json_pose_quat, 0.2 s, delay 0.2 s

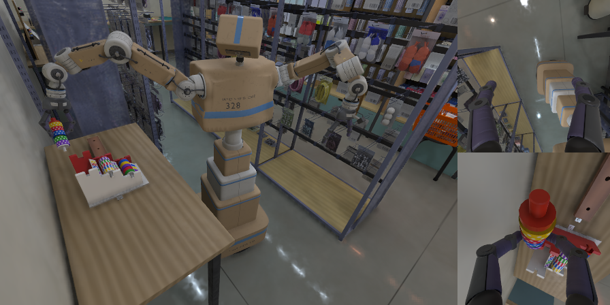R 10 -810 240, 20 -25 -95, -39 87 -31, 36, tips 0 -26 146, 0 27 146. L 453 280 235, 0 0 -100, 0 -100 0, 126, tips 0 75 146, 0 -74 147. Base. Camera 1016 -545 772, -71 37 -60, 42 90 5
{"right": {"position": [0.010, -0.810, 0.240], "rotation": [0.072, -0.215, 0.963, -0.144], "gripper": 0.036, "thumb": [0.000, -0.026, 0.146], "index": [0.000, 0.027, 0.146]}, "left": {"position": [0.453, 0.280, 0.235], "rotation": [0.001, -1.000, 0.000, 0.001], "gripper": 0.126, "thumb": [0.000, 0.075, 0.146], "index": [0.000, -0.074, 0.147]}, "base": [0.000, 0.000, 0.000]}

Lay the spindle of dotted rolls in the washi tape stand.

{"right": {"position": [0.094, -0.773, 0.238], "rotation": [0.228, -0.210, 0.936, -0.167], "gripper": 0.021, "thumb": [0.000, -0.010, 0.141], "index": [0.000, 0.002, 0.138]}}
